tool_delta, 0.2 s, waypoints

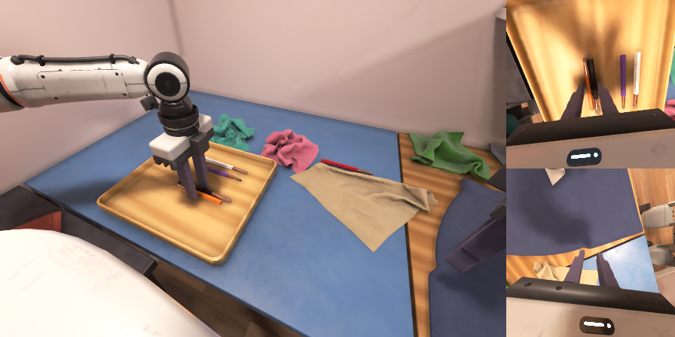R 320 307 149, 0 100 0, -85 0 -53, 30. L -133 372 342, 0 100 0, 42 0 91, 33. Base. Head 32 42. Camera 397, 0 67 74, 100 0 0

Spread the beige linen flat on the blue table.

R493502501500500499500 L495503482500500501500 B500500500 E501500
